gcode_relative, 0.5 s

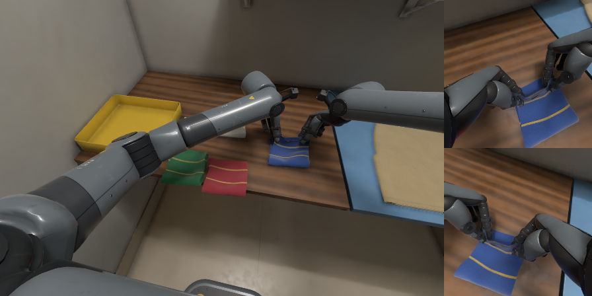R 628 -164 39, -38 37 -85, 91 0 -41, 0, tips 15 37 124, 24 51 125, 6 51 124, -14 43 56. L 623 -80 37, -39 -40 -83, -91 1 42, 0, tips 15 -40 125, 24 -53 125, 6 -51 126, -14 -43 56. Base. Head 11 50. Camera 125 15 547, 62 13 -77, 20 -98 0

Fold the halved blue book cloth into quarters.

T1 G91 G1 X4.9 Y0.2 Z-5.2
T1 M100 (thumb) -1.5 -9.4 4.1
T1 M100 (index) 0.5 9.0 3.5
T1 M100 (middle) 0.0 6.4 1.7
T1 M100 (ring) -0.2 0.2 2.9
T2 G91 G1 X4.6 Y1.8 Z-5.0 A0.0 B0.0 C0.0 S0.5
T2 M100 (thumb) -0.8 11.5 3.7
T2 M100 (index) 0.5 -7.6 2.2
T2 M100 (middle) 0.0 -7.8 2.0
T2 M100 (ring) -0.2 1.0 3.8
